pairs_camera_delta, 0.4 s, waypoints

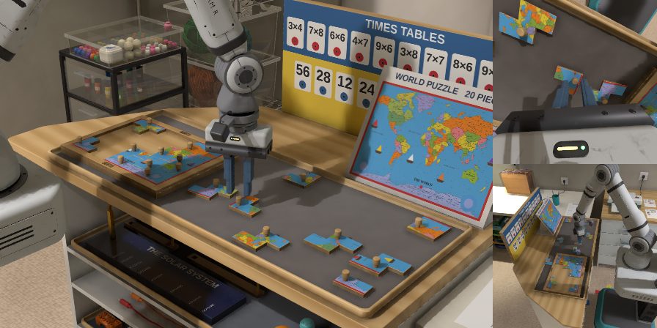R -13 42 1319, 0 90 44, -96 -12 24, 22. Base. Camera 667, 0 -90 -44

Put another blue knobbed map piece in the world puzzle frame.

position x=+0 y=+19 z=+9 | base forward=+0 left=+0 turn_left=+0.0
